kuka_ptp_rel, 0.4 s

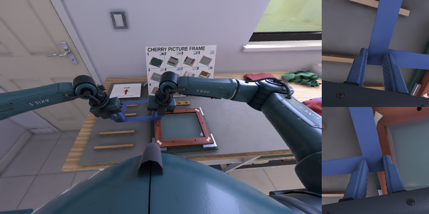R joints 76 25 -85 105 -105 79 80, 422 -6 905, 8 22 -97, 0 -98 -22, 24. L joints 81 55 -91 116 -97 71 62, 422 172 904, 9 -22 -97, 1 -97 22, 24. Torso joints 393. Base. Head -4 48. Camera 108 -5 1320, 67 -5 -74, -7 -100 0

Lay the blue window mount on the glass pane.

R: PTP_REL {A1 -1.48, A2 15.60, A3 0.68, A4 12.86, A5 1.43, A6 -0.97, A7 -2.39}
R: GRIP(23.0)
L: PTP_REL {A1 0.92, A2 -11.48, A3 -1.78, A4 4.01, A5 -4.49, A6 1.34, A7 16.16}
L: GRIP(23.2)
